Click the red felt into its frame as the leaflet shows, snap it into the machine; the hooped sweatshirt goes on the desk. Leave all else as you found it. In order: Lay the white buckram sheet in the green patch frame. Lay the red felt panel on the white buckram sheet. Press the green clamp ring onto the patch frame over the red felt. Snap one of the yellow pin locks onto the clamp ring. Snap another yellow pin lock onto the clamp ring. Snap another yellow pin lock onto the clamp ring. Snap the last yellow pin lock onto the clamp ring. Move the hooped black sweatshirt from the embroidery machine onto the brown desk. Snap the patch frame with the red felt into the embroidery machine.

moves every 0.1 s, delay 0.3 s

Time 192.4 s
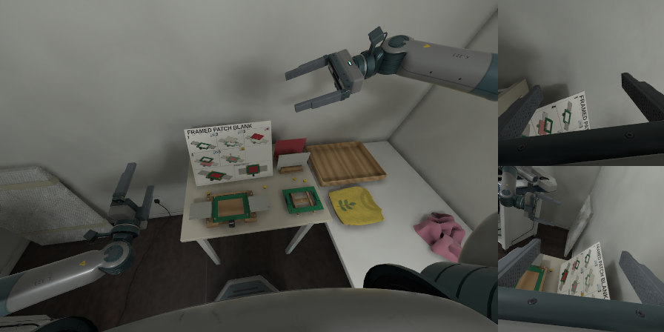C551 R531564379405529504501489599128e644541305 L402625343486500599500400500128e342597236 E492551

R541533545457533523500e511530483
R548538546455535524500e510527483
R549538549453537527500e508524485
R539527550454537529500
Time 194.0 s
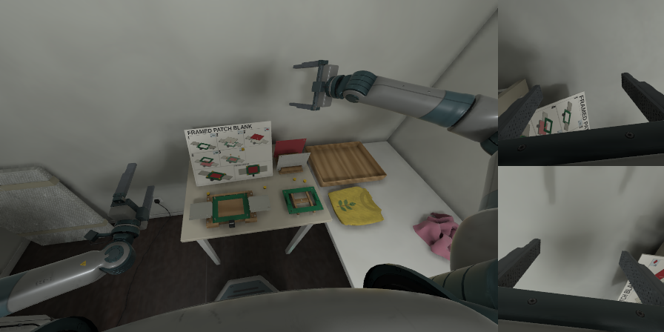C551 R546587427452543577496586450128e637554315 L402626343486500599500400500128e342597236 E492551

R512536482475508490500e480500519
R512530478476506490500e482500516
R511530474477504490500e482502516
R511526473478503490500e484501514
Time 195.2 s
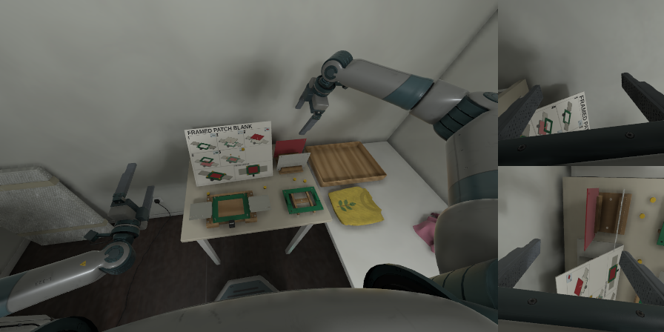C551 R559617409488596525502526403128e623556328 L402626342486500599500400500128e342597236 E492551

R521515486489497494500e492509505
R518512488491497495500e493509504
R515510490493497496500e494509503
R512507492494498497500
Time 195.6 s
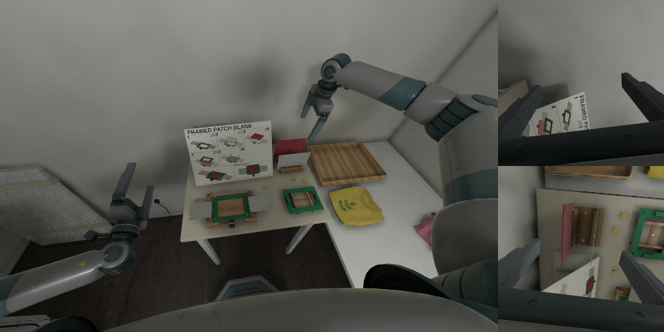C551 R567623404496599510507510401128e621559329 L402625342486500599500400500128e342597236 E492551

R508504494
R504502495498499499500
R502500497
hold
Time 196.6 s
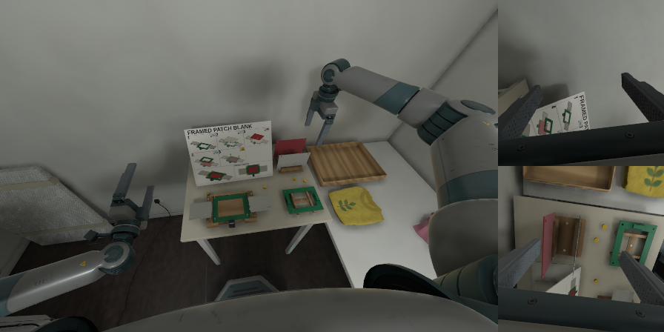C551 R572628400500600500511500401128e620561329 L402626342486500599500400500128e342597236 E492551

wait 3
R500509498500500500460
R499519499500500500460
R498527499500500500460
R497529500500500501460
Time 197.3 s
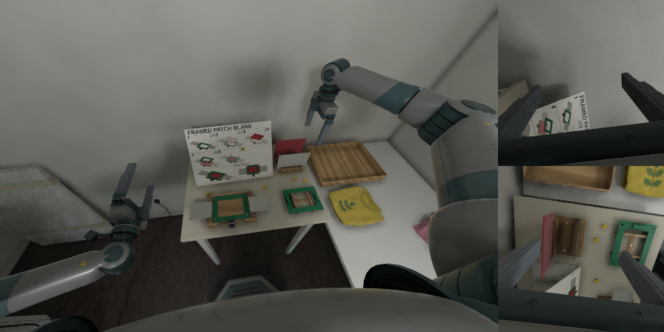C551 R572629400500600500511500401104e620562329 L402626342486500599500400500128e342597236 E492551

R496530500500500501460
R496530500500499500476
R496531499
R497531499
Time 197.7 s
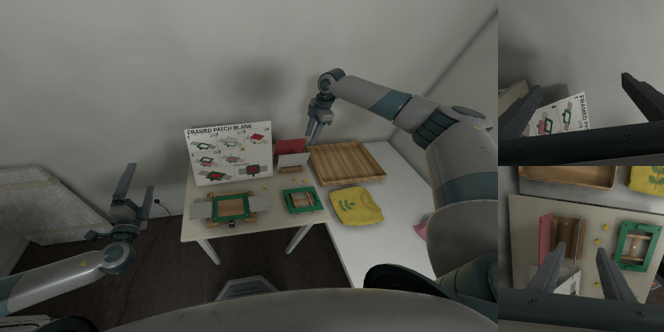C551 R571638401500600500511500401039e619566329 L402626342486500599500400500128e342597236 E492551

R497531499
R497530500
R497530500
R497530500
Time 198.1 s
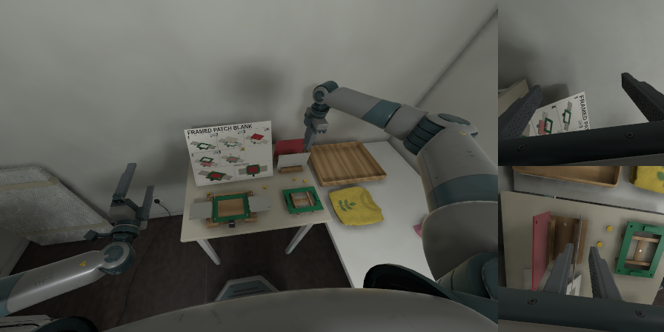C551 R570648401500600499512499401026e617572330 L402626342486500599500400500128e342597236 E492551

R497528500e492511501
R498524500
R498515499
hold
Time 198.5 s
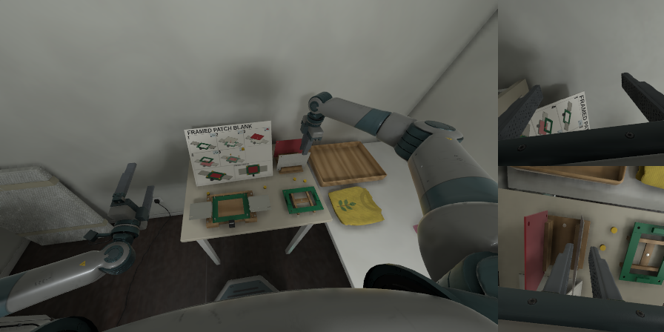C551 R569659401500600499512499401026e614576330 L402626342486500599500400500128e342597236 E492551

hold
hold
hold
R501499499500500501474
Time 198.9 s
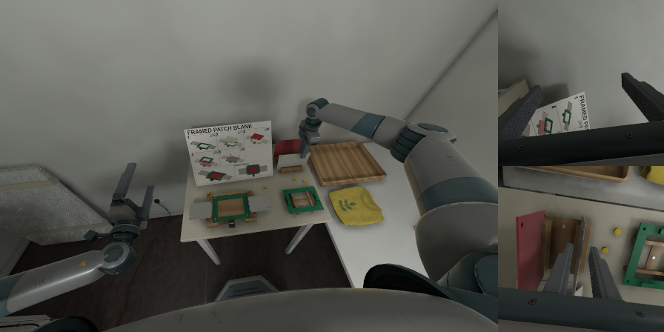C551 R568663401500600500512500401026e613578330 L402625342486500599500400500128e342597236 E492551

hold
hold
hold
R500492498
R500480498
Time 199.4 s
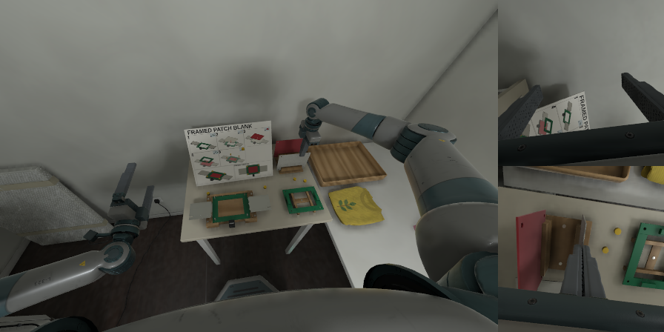C551 R569663401499600500512500401000e613578330 L402625342486500599500400500128e342597236 E492551

R500468496501500500500
R500462492505500500500
R500469486510500501500 L500499498
R500483478516500502500
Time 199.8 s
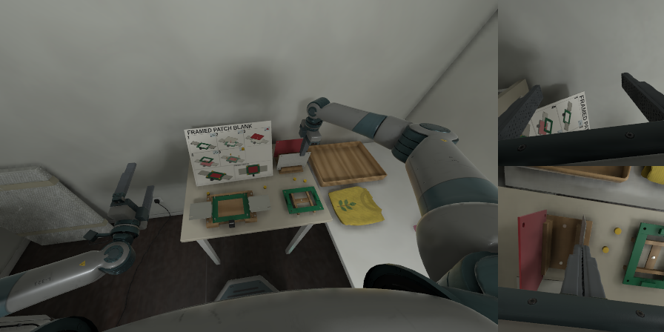C551 R569659401499600500512500401000e615576330 L402625342486500599500400500128e342597235 E492551

R499497472520500503500
R498504468522500503500
R497506467523500504500
R497506467523499504500
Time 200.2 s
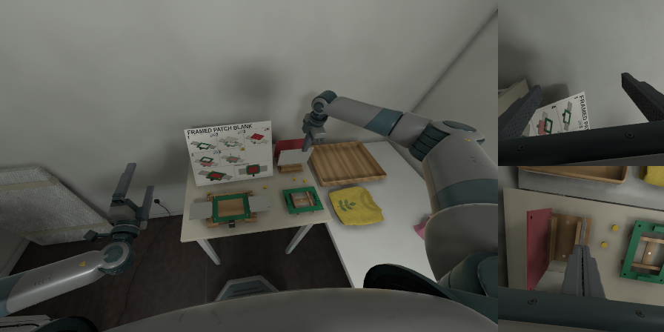C551 R569651397499599513512513402000e627573321 L402625342486500599500400500128e342597236 E492551

R496506467523499504500
R496505466523499504500
R494505466523500504500
R491505465524500504500
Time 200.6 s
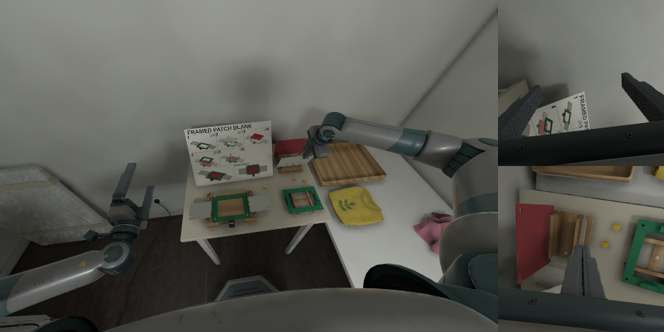C551 R568653387496592540511540409000e639576308 L402625343486500599500400500128e342597236 E492551

R486506465524500504500
R479507463524499504500e502531477
R470509462524499503500e492541484
R460511462523499503500
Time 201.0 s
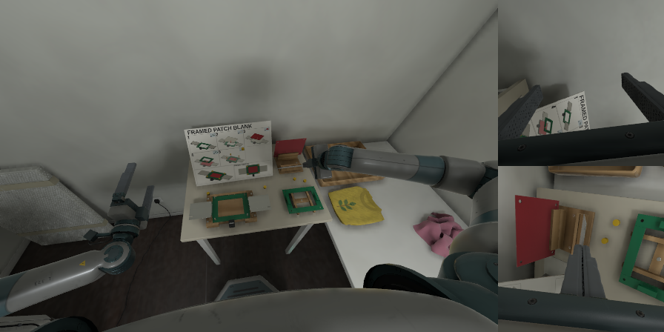C551 R565655375493578563510563423000e645583296 L402625343486500599500400500128e342597236 E492551

R452513462521500503500
R447514462520500504500
R446514463520500503500
R446514463519500503500e452566487
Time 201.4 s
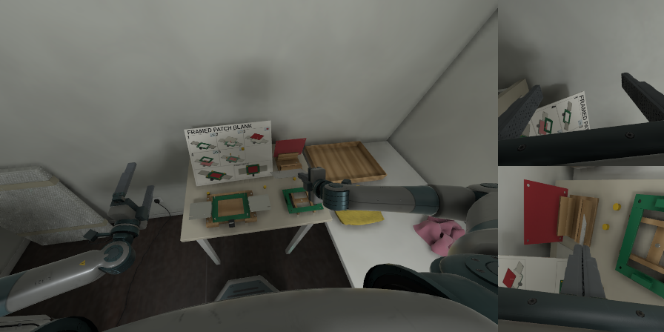C551 R555659363490558581508581442000e640598291 L402625343486500599500400500128e342597236 E492551

R446514463519500503500e449562485
R445514463518500503500e446558484
R444515465517500502500e443554482
R442514466515500502500e440549483
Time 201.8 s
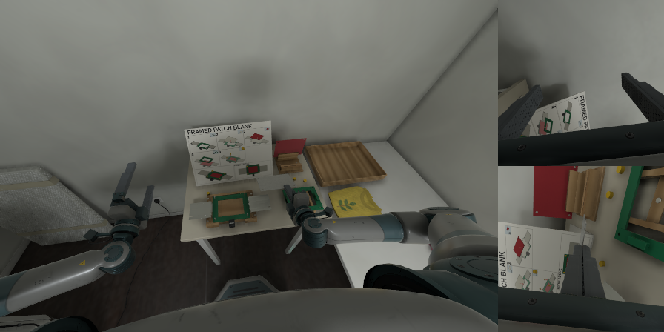C551 R537664351488539591505592462000e625621287 L402625343486500599500400500128e342597236 E492551

R441514469513500502500e438544484
R439514471511500502500e437539484
R440514474510500502500e437534485
R441513475509500501500e437529485
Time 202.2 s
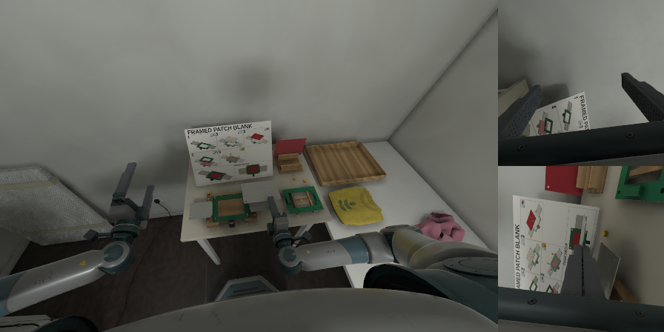C551 R518670340488520597502598480000e606638281 L402625343486500599500400500128e342597236 E492551

R448511479507500501500e445522487
R459509483505500501500e456515489
R473505489503500501500
R487503493
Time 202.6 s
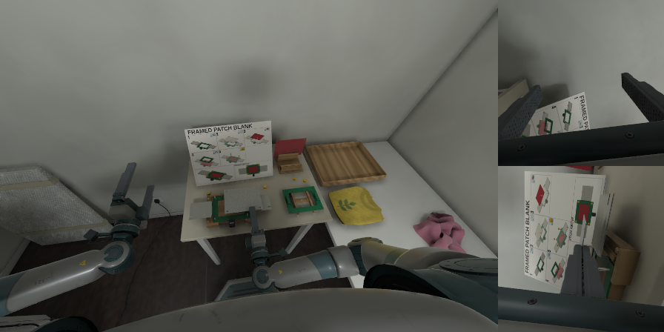C551 R498675332488508599501600492000e585649276 L402625343486500599500400500128e342597236 E492551

R496501497501499500500
hold
hold
hold
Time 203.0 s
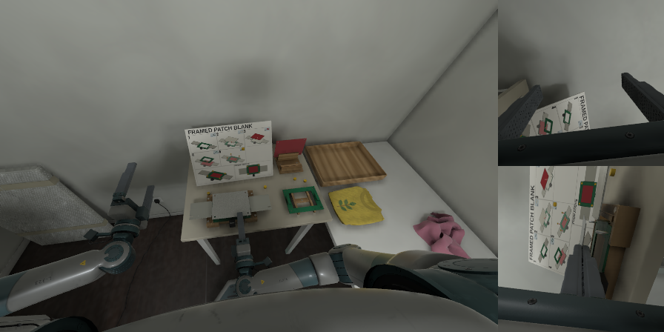C551 R488677328488504599500600496000e577651274 L402626343486500599500400500128e342597237 E492551

hold
hold
hold
hold
hold
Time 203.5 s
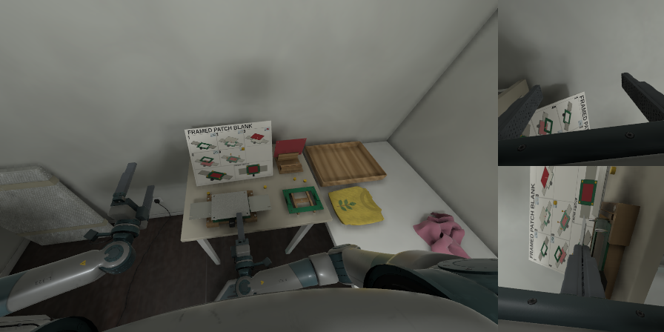C551 R488677328487504599500600496000e578651275 L402626343486500599500400500128e342597237 E492551

R502500500
R502502501
R502504502
R501505503
R501506502
R501506501
R501507500
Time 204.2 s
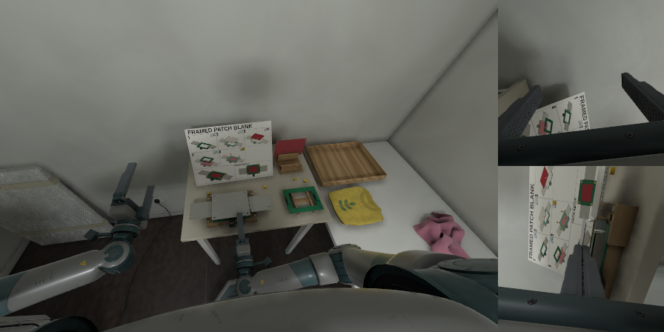C551 R489678329487504599500600496000e578651275 L402626343486500599500400500128e342597237 E492551

R501507499
R501505499
hold
hold
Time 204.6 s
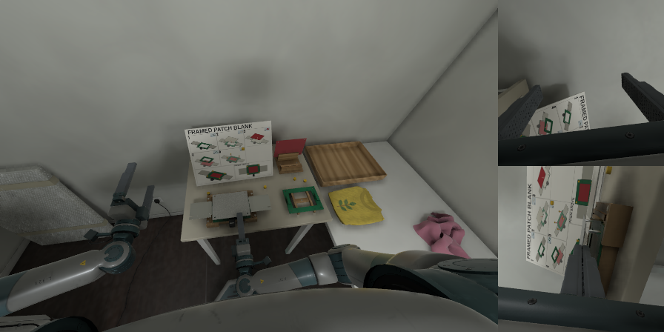C551 R489681330487504599500600496000e577651274 L402626343486500599500400500128e342597237 E492551

hold
R501499499500500500513
hold
hold
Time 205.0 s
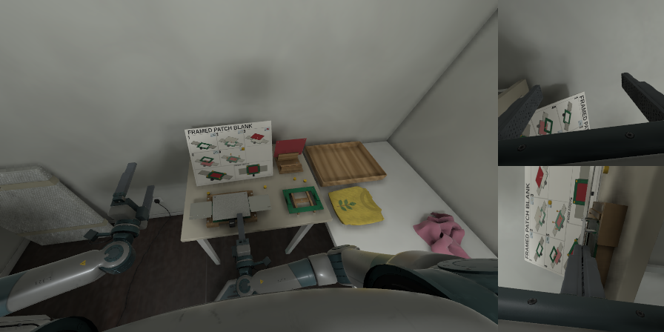C551 R489681330487504599500600496000e577651274 L402626343486500599500400500128e342597237 E492551

hold
R501499497
R502499492
R506498488498500500500
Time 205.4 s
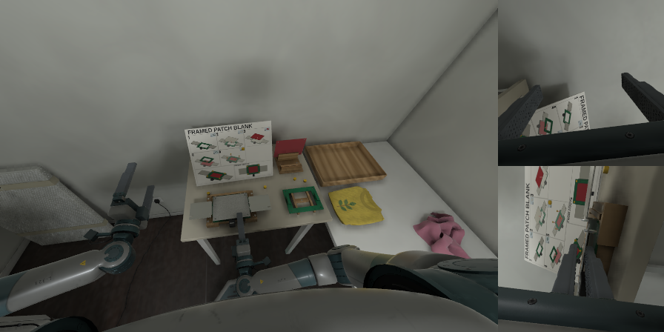C551 R489681330487504599500600496013e577651274 L402626343486500599500400500128e342597237 E492551

R516495492495500500500
R528490501490500499500e532491508
R541484514484500498500e547482517
R550480523480500497500e556474523
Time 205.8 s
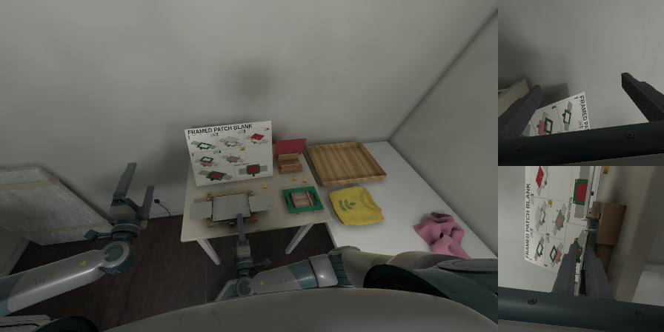C551 R490681327487505599500600495013e579651273 L402626343486500599500400500128e342597236 E492551

R555479528478500497500e560467525
R557480530477500497500e559462527
R556483531477500497500e557458528
R556487532477500497500e555453529
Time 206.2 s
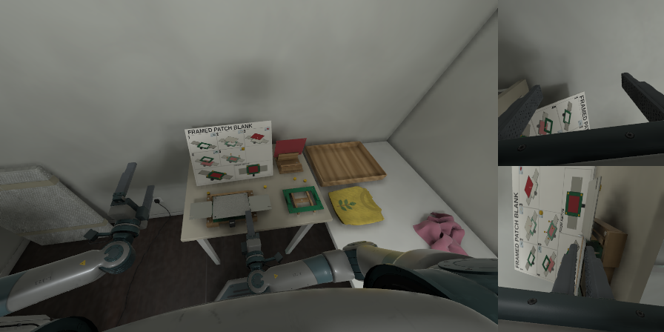C551 R503676332488524596503597476013e597644279 L402625343486500599500400500128e342597237 E492551

R556491533477501497500e552448529
R556494534476501497500
R556496534476501497500
R556497534475500497500
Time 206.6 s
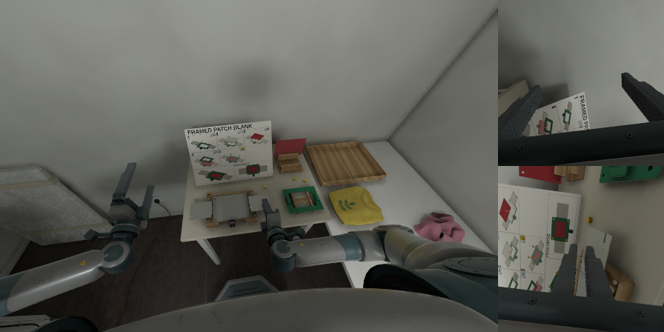C551 R521671343489549586506587451013e616628288 L402625343486500599500400500128e342597236 E492551

R556497533475500497500
R555495534475500497500
R553494536476501497500
R549492539476501497500
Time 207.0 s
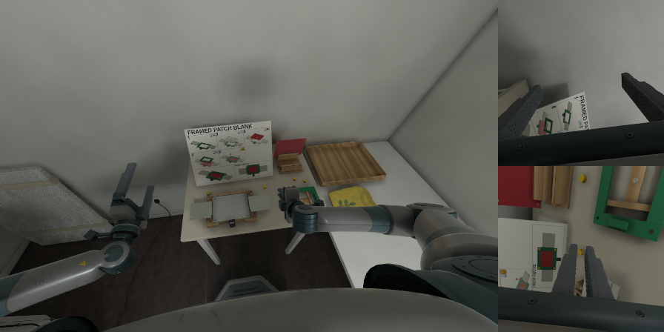C551 R540670354491572569509570429013e631609295 L402626343486500599500400500128e342597236 E492551

R542489544477501498500
R533484550478501498500
R522480555481500498500
R512478558483500498500e471481543
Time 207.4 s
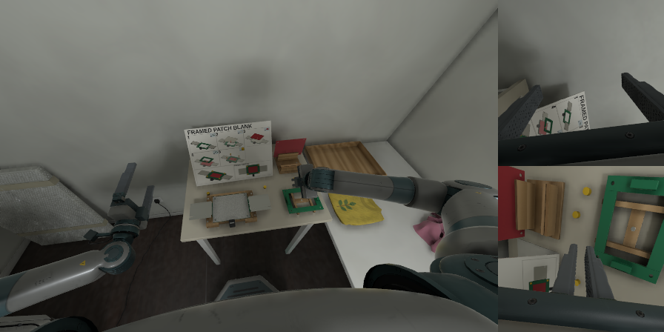C551 R558669367495588547511547412013e637592302 L402625343486500599500400500128e342597236 E492551

R505477559485500499500
R502476560487500499500
R500475561487500498500
R500475560488500498500
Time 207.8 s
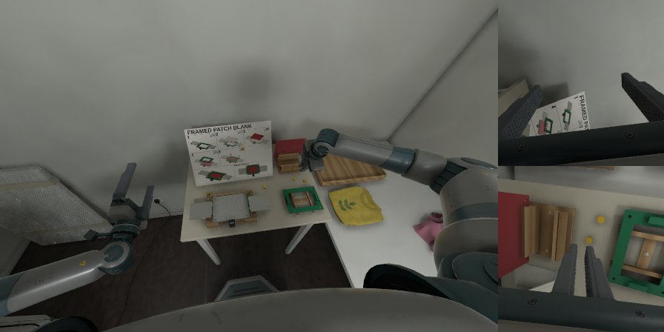C551 R566663386497596526511526404013e629585315 L402625343486500599500400500128e342597236 E492551

R500476556489501498500
R500479551490501498500
R501483541492501498500
R501486531494500498500
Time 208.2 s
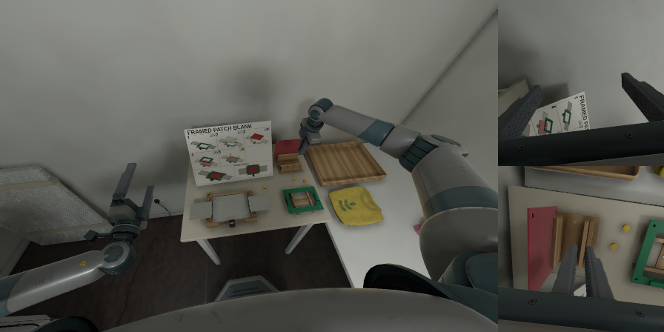C551 R566655407498599510511510401013e612580330 L402626342486500599500400500128e342597236 E492551

R501491518
hold
R502499501500500499500
hold
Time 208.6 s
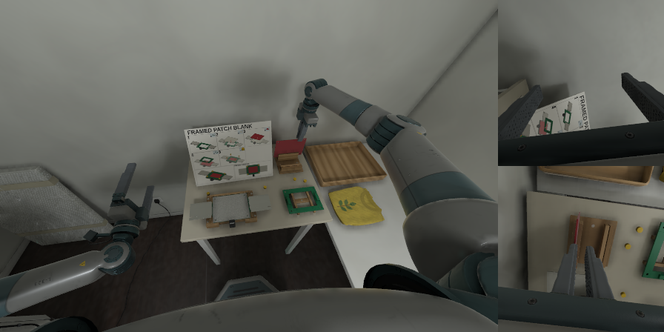C551 R566650421499600500511500401013e594575340 L402626342486500599500400500128e342597235 E492551

hold
hold
R500507499500499500513
R500514498501498500500
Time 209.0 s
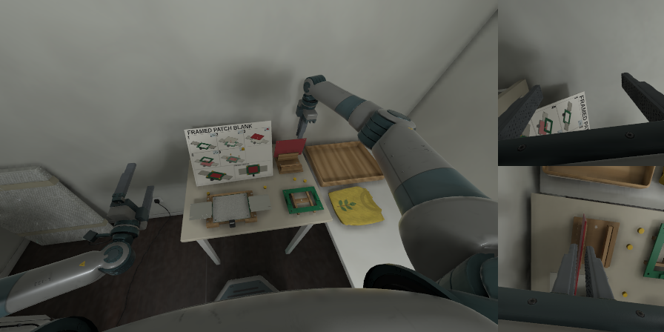C551 R566649422500600499511500401013e593575341 L402625342486500599500400500128e342597236 E492551

R500518498
R501517498501498500500
R501511498
hold
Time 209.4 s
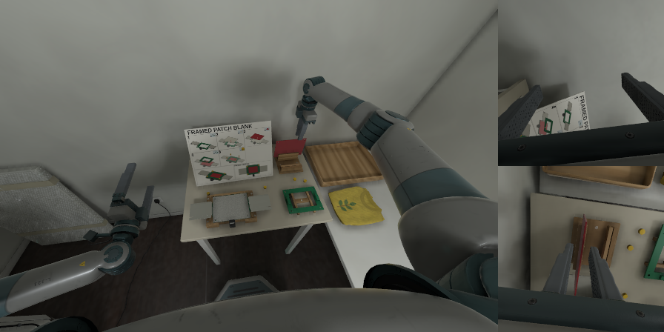C551 R566652422500600500512500401026e592577341 L402626342486500599500400500128e342597235 E492551

hold
hold
hold
hold
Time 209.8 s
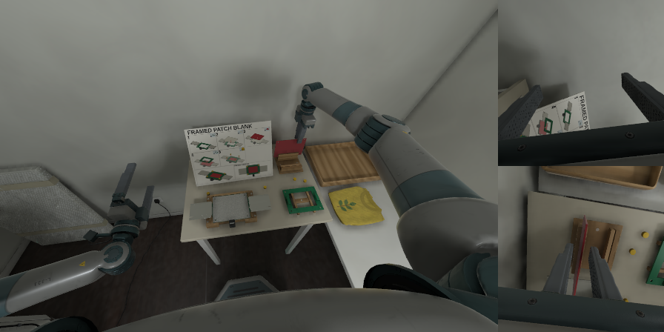C551 R566656422500600500514500401026e592578340 L402626342486500599500400500128e342597235 E492551

hold
R500498498
hold
hold
hold
R501499498500500500474
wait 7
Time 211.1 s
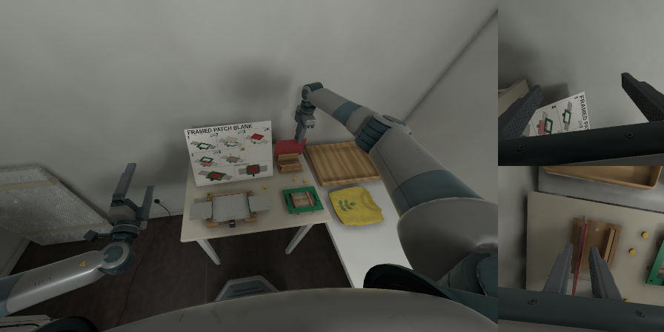C551 R566656422500600500514500401014e592578340 L402626342486500599500400500128e342597235 E492551

R500497499
R500486499
R500473498
R501464493503500500500e521484496
R501464485506500501500
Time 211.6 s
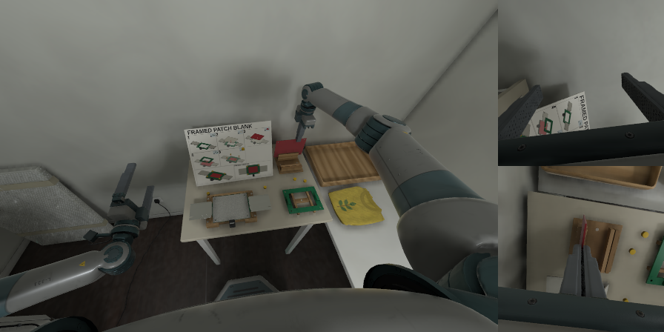C551 R566655422500600500513500401002e592578340 L402626342486500599500400500128e342597235 E492551

R502477475511500502500
R501492466514500503500
R501505460517500503500
R500510455519499504500
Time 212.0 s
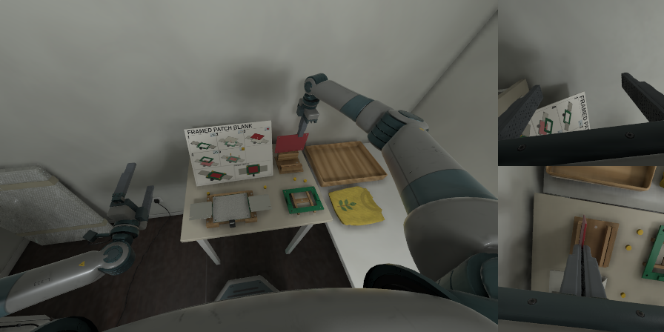C551 R566643417500600509513509401002e604573337 L402625342486500599500400500128e342597235 E492551

R500513450521499504500
R499513446522500504500
R499512445523500504500
R499511445523499505500
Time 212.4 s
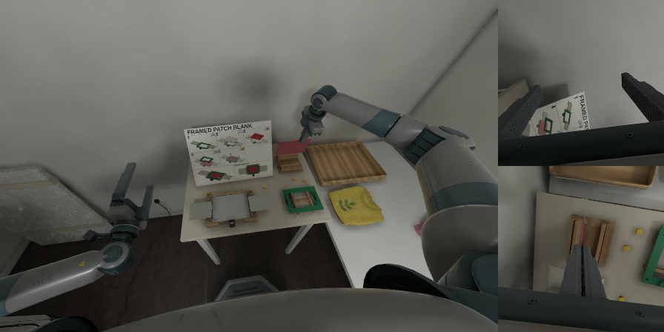C551 R566647403497595532513532406002e624578322 L402625342486500599500400500128e342597236 E492551

R498511445523499505500
R495511445523499504500
R490511446524499504500
R482512448524500504500
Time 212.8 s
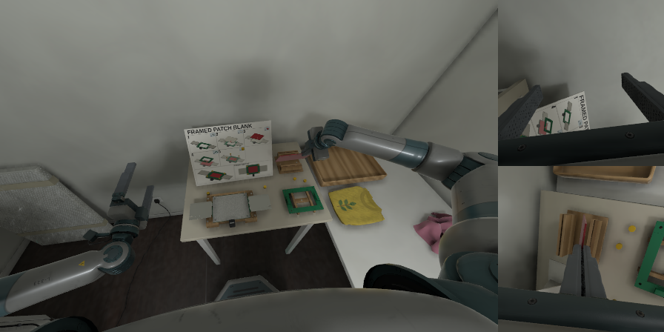C551 R566651387494584553512554416002e640583303 L402625343486500599500400500128e342597236 E492551

R472513450524500504500
R461513454522500504500e485550479
R454514458521500503500e474558484
R448514461520500503500e465564485
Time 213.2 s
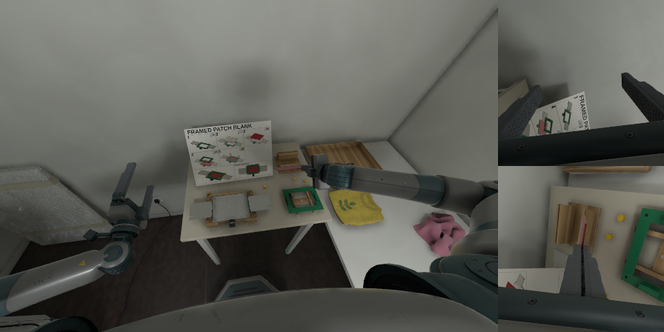C551 R561656370491567574509575434002e644592290 L402625343486500599500400500128e341597236 E492551

R446515462520500503500e459567483
R446515462520500503500e455565480
R446515462519500503500
R445514463518500502500
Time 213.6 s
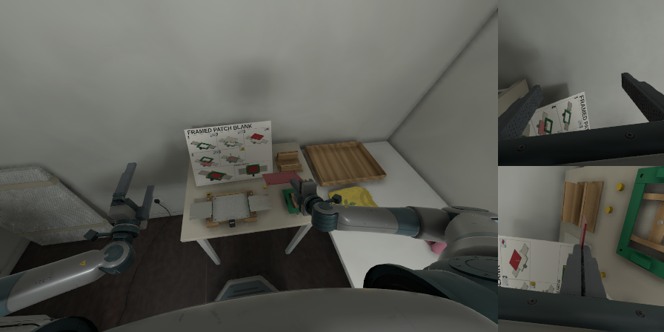C551 R545661356489547587507588453002e634613284 L402626343486500599500400500128e342597236 E492551

R444514465517500502500
R443514467515500502500e443547480
R441515468514500502500e441542483
R440514471512500502500e439537485
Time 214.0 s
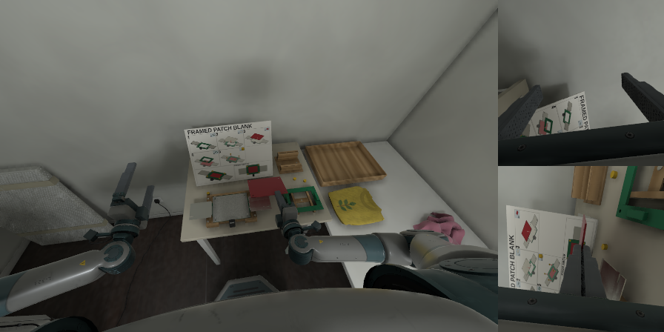C551 R526667345488528595504596473002e617633277 L402625343486500599500400500128e342597236 E492551

R439514473510500502500e438533485
R440513475509500502500e439527486
R446512477507499501500e444522487
R457510482506499501500e455515490
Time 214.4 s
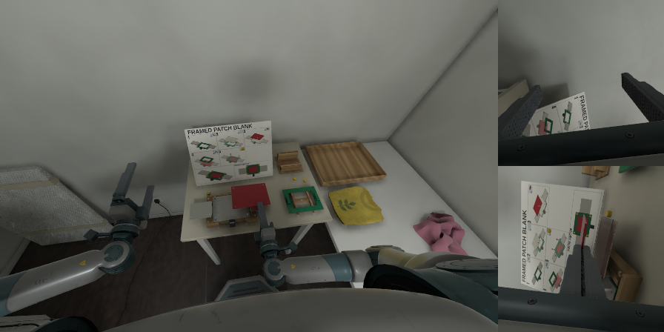C551 R506672335488513598502599488002e597646271 L402625343486500599500400500128e342597236 E492551

R470507487
R484503493502500500500
hold
hold
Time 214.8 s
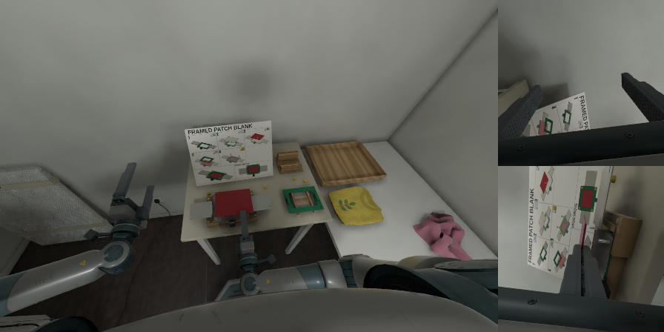C551 R490676329487505599501600495002e581652267 L402626343486500599500400500128e342597237 E492551

hold
hold
hold
hold
R502500500
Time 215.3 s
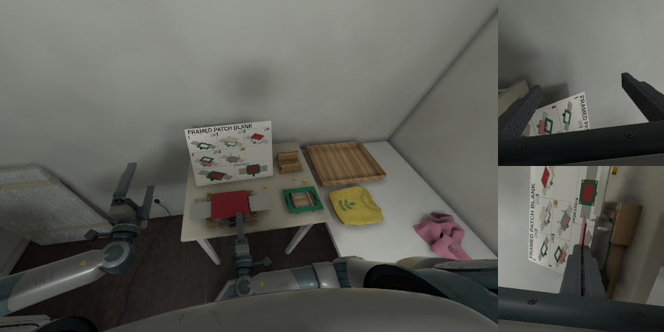C551 R488676328488504599501600496002e579653267 L402626343486500599500400500128e342597237 E492551

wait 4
R502501500
R503503501500499500500
R503505501
R503506501
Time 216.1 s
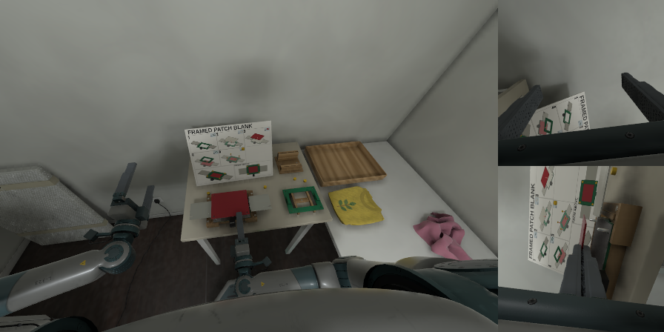C551 R488677329488504599501600496002e579653267 L402626343486500599500400500128e342597237 E492551

R502506500500499501500
R502506500
R501506499
R501506499
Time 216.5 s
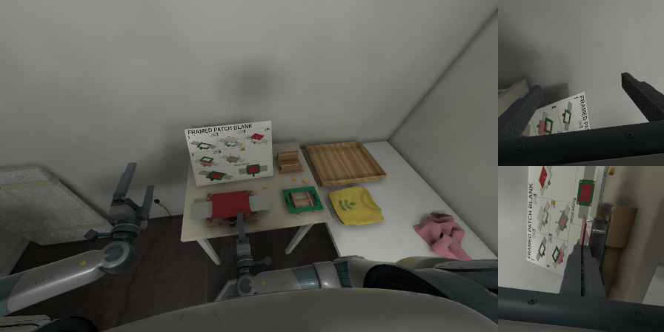C551 R489679329487504599501600496002e580653267 L402626343486500599500400500128e342597237 E492551

R501504499
hold
hold
R501499499500500500511
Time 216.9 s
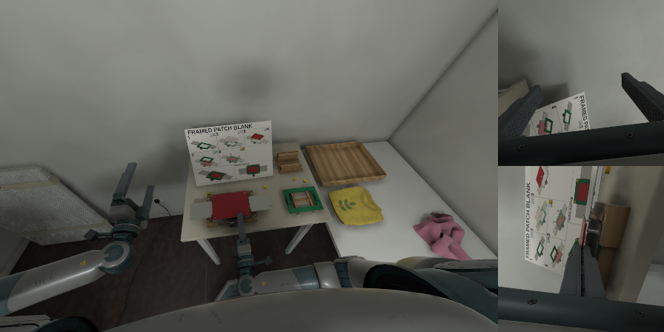C551 R489681329486504599501600496002e579653267 L402626343486500599500400500128e342597237 E492551

hold
hold
R502499495
R503499489
